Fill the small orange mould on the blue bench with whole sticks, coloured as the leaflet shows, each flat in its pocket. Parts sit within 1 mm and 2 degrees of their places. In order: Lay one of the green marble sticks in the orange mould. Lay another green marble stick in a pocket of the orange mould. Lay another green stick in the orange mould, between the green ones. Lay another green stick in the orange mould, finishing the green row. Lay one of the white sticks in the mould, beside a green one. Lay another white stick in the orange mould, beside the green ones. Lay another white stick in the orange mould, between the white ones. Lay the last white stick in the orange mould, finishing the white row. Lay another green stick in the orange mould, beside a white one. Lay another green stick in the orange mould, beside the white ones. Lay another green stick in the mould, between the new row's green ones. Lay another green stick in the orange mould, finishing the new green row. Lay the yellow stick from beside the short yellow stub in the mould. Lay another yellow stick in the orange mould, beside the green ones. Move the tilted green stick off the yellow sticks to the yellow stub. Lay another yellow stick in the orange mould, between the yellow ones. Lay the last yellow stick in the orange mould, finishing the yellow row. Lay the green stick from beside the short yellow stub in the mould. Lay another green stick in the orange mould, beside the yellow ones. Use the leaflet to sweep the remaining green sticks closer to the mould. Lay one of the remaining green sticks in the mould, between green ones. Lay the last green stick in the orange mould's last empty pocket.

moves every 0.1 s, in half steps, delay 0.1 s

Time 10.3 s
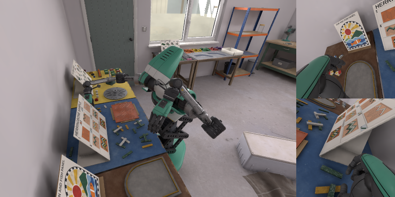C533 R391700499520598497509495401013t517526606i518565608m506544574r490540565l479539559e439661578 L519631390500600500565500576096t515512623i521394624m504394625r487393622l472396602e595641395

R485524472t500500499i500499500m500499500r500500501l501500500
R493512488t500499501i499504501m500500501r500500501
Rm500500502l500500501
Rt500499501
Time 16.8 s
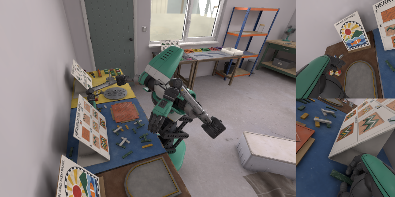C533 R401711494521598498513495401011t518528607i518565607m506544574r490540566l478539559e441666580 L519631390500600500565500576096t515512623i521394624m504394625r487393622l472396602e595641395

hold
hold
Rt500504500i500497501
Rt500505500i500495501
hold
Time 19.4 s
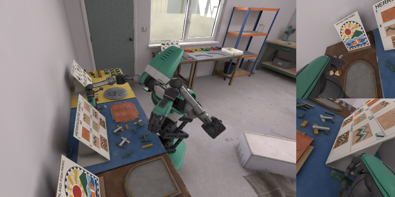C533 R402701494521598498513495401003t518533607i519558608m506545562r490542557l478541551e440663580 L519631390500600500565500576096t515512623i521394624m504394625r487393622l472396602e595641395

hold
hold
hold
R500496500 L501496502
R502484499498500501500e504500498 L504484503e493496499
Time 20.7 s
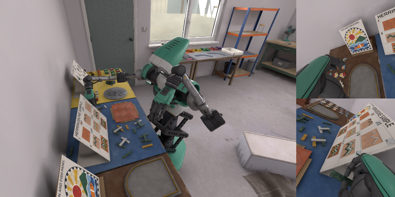C533 R402681494521598497513494401003t518533607i519558608m506545562r490542556l478542550e444656575 L519614391499600500565501576096t515512623i521394624m504394625r487393622l472396602e591629396

R500474500e515480478 L497472499502500499500e504466507
R499490498502500499500e514490479 L496486497e508474507
Re508500486 L496498497
R500504500
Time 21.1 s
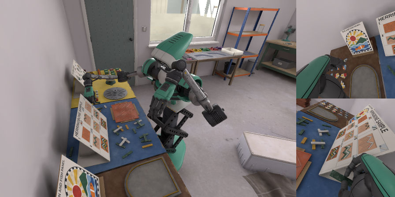C533 R402677494521598497513495401003t518533607i519558608m506545562r490542556l478542550e446652570 L519609390500600500565500576096t515512623i521394624m504394625r487393622l472396602e592622397

hold
hold
hold
B499503496
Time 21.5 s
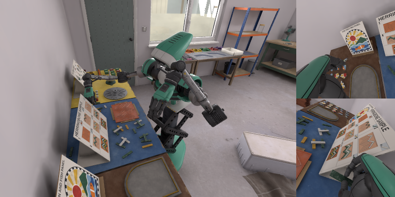C533 R401678494521598498513495401003t518533607i519558608m506545562r490542556l478542550e447653569 L518609390500600500565500576096t515512623i521394624m504394625r487393622l472396602e592622397

B497509487
B495518474
B493527462
B491535451
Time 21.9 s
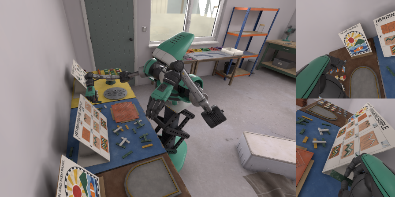C533 R405678501521598496507495400003t518533607i519558608m506545562r490542556l478542550e456653572 L515609389500600500570500571096t515512623i521394624m504394625r487393622l472396602e589622391

B490541441
B489546433
B489550428
B488553424
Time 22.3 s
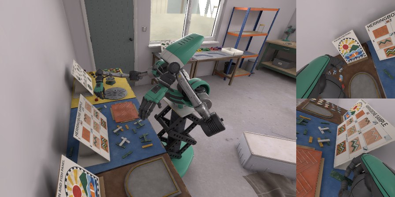C533 R417677514520598493491495401003t518533607i519558608m506545562r490542556l478542550e474653577 L508609387500600500581500559096t515512623i521394624m504394625r487393622l472396602e582622379

B488555422
B487554423
B488552427
B489548432
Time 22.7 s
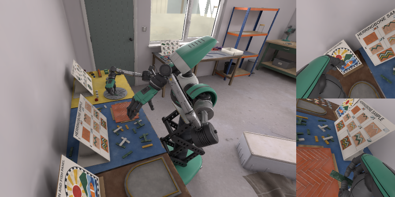C533 R438677531518598488467495406003t518533607i519558608m506545562r490542556l478542550e512653578 L495609386500600500593500538096t515512623i521394624m504394625r487393622l472396602e564622359

B490543439
B491535448
B493528459
B495520472
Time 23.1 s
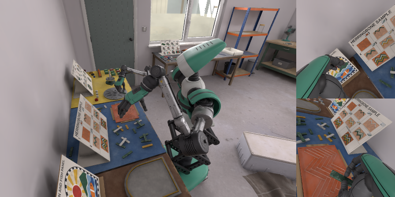C533 R453677539516598486453495412003t518533607i519558608m506545562r490542556l478542550e533653574 L487609386500600501597500523096t515512623i521394624m504394625r487393622l472396602e551622350

B496511484
hold
hold
hold
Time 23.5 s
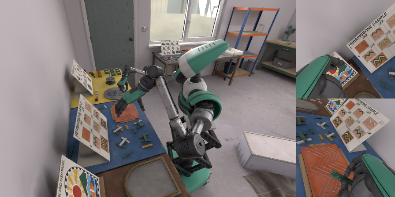C533 R456677541515598485451495413003t518533607i519558608m506545562r490542556l478542550e537653573 L486609387500600501598500520096t515512623i521394624m504394625r487393622l472396602e548622348

hold
hold
hold
hold
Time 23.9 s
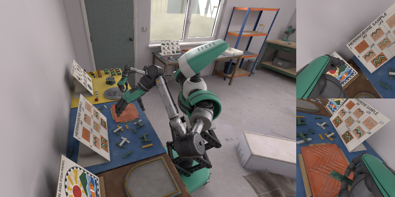C533 R456677541516598485451495413003t518533607i519558608m506545562r490542556l478542550e537653573 L486609387500600500598500521096t515512623i521394624m504394625r487393622l472396602e548622348

hold
hold
hold
R499498482498498501500
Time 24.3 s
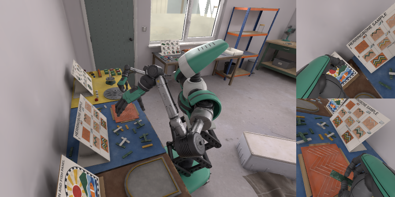C533 R456677541516598485451495413003t518533607i519558608m506545562r490542556l478542550e537653573 L486609387500600500598500521096t515512623i521394624m504394625r487393622l472396602e548622348

R498502460496498500500
R497516428491496500500
R495532407488494500500
R495542395486492499500
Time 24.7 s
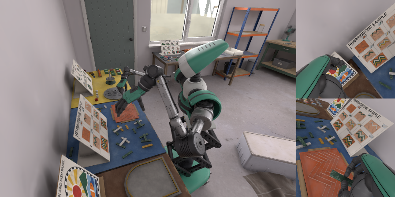C533 R455679531516597481453491412003t518533607i519558608m506545562r490542556l478542550e536655571 L486609387500600500598500521096t515512623i521394624m504394625r487393622l472396602e549622348

R494544394487492501500
R495544395487494501500
R493544396488494500500
R494548398488492500500
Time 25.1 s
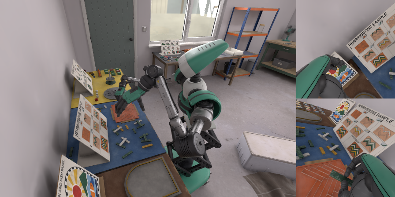C533 R454690506518594473458482411003t518533607i519558608m506545562r490542556l478542550e532664560 L486609387500600500598500521096t515512623i521394624m504394625r487393622l472396602e548622348

R495550400488492500500
R496548418488494500500
R497544440491496500500
R499538469
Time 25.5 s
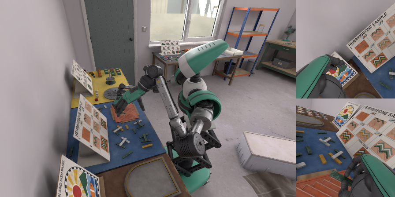C533 R453699490520592467462477411003t518533607i519558608m506545562r490542556l478542550e530667551 L486609387500600500598500521096t515512623i521394624m504394625r487393622l472396602e548622348

R499532487
R501518497
hold
hold
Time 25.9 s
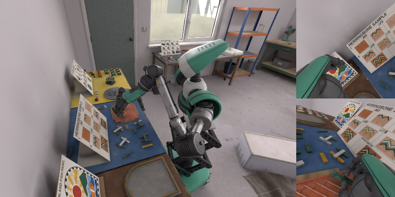C533 R453704487520592466462475411003t518533607i519558608m506545562r490542556l478542550e529669547 L486609387500600500598500521096t515512623i521394624m504394625r487393622l472396602e548622348

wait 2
R495508507498502501500
R489516513498504501500
R490516508498504501500
R496510500
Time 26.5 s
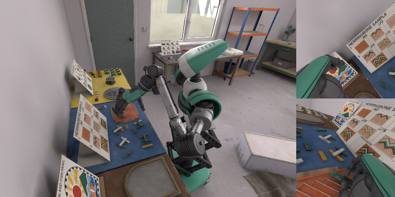C533 R452706488519592465461475411003t518533607i519558608m506545562r490542556l478542550e530670547 L486609387500600500598500521096t515512623i521394624m504394625r487393622l472396602e549622348

R498510496
R498508496
R499506498501500502500
R498504501
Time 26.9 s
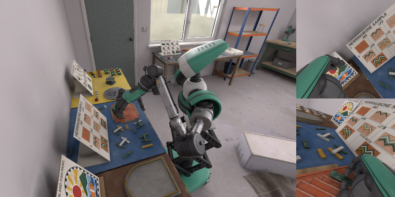C533 R451708488519592465460474412003t518533607i519558608m506545562r490542556l478542550e529670546 L486609387500600500598500521096t515512623i521394624m504394625r487393622l472396602e549622348

R498502505502500504500
R497500506503500505500
hold
hold
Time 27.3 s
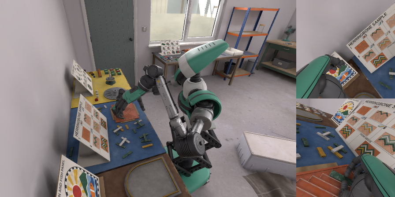C533 R450709488516593466461474412003t518533606i519558609m506545562r490542556l478542550e530670546 L486609387500600500598500521096t515512623i521394624m504394625r487393622l472396602e549622348

hold
Rt499503499i500497499
Rt500499500i500499500
Ri500501500
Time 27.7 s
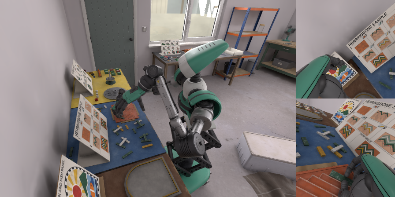C533 R450709488516593466461474411003t518533607i518559609m506545562r490542556l478542550e530670547 L486609387500600500598500521096t515512623i521394624m504394625r487393622l472396602e549622348

Rt500498500i500502499
Rt500497500i500503500
Rt500496500i500503500
Rt500494502i499505500m500499504r500500503l500499503
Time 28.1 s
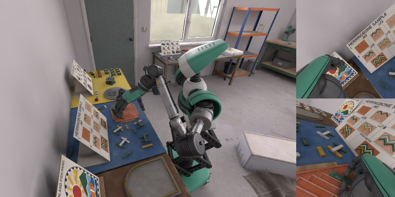C533 R450709489516593466461474412007t518531606i518561608m506545562r490542556l478542550e530670547 L486609387500600500598500521096t515512623i521394624m504394625r487393622l472396602e548622348

Rt499495501m500499506r500499504
Rt499496500m500501507r500498507l501498506
Rm500500506l501499503
Rm500500505r500500504
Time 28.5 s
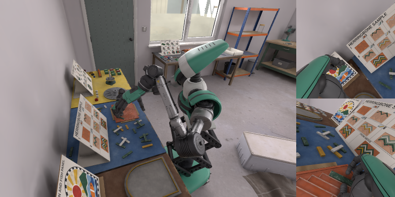C533 R450708489516593466461475411013t517526607i517565608m506544569r490541562l478540555e529670547 L486609387500600500598500521096t515512623i521394624m504394625r487393622l472396602e548622348

Rm500499504r500500502l500500502
Rm500500502r500500502
Rm500500501r500500502
Rt501500500m500500501l500500502
R502488499500502500500r500500501e501496511
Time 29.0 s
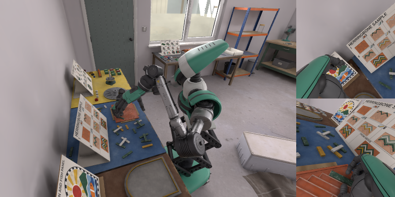C533 R450709489516593466461475411013t517526606i517565608m506544574r490541565l478540558e529670547 L486609387500600500598500521096t515512623i521394624m504394625r487393622l472396602e548622348

R504462498500504500500
R507432484506514499500t500501500l501500501
R522408461516532496500t500503500
R536406432519546494500
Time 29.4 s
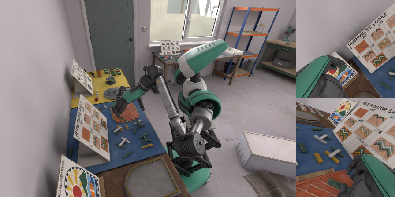C533 R451699487515594469455478414013t517527606i517565608m506543574r490540566l479539560e530669550 L486609387500600500598500521096t515512623i521394624m504394625r487393622l472396602e548622348

R547424408518550495500
R554446391512548493500
R556460382508546493500
R556468382506544494500
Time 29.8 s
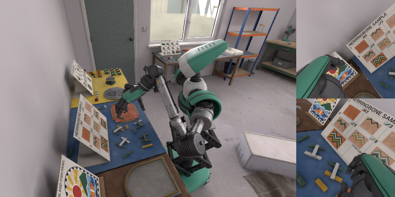C533 R461685468509597476427490432010t518529606i517565608m506543574r490540566l479539560e531668553 L486609387500600500598500521096t515512623i521394624m504394625r487393622l472396602e549622348

R556472382504542495500
R556472382504542495500
R556474382504540495500
R562478384504540495500
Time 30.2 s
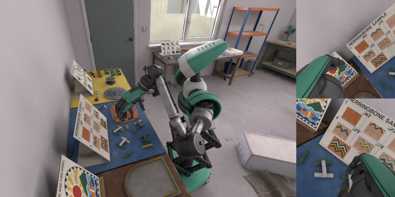C533 R472680444506597478410495456010t518529606i517566608m506543574r490540566l479539560e526669538 L486609387500600500598500521096t515512623i521394624m504394625r487393622l472396602e548622348

R571488393504540495500
R579512432503534496500
R581544494503518496500
R572570552501502497500
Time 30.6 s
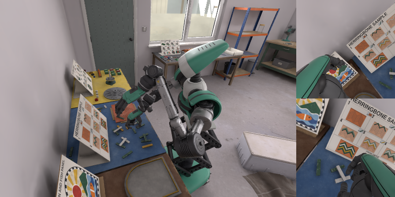C533 R489681427503598479402499481010t518529606i517566608m506543574r490540566l479539560e526672518 L486609387500600501598500521096t515512623i521394624m504394625r487393622l472396602e548622348

R558578585501492497500e543544604
R545574587502488499500
R536564574502488499500
R527552554500490500500
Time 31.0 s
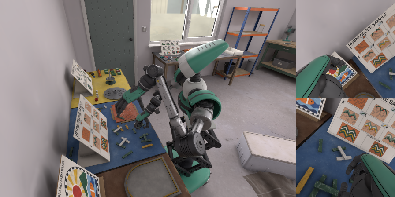C533 R499694441504598480403499476010t518529606i517566608m506543574r490540566l479539560e533678533 L486609388500600500598500521096t515512623i521394624m504394625r487393622l472396602e549622348

R516538533499494498500
R507524517
R502512508502498499500
hold
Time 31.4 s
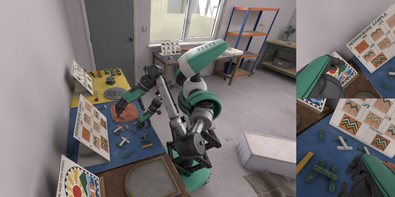C533 R502702448506598480404500472010t518529606i517566608m506543574r490540566l479539560e540681545 L486609387500600500598500521096t515512623i521394624m504394625r487393622l472396602e549622348

hold
hold
R503506473
R506514449
R509518438
